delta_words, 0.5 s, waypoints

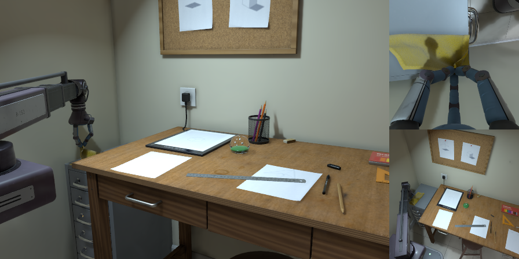R -499 402 1478, 0 100 0, -94 0 -34, 3, tips 0 -8 145, 7 7 145, -10 6 145. Camera 1112, 0 23 97, 100 2 0

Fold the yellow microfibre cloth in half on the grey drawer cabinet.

R down 19 tipaway 0 open 23t500525483i473481476m530483475
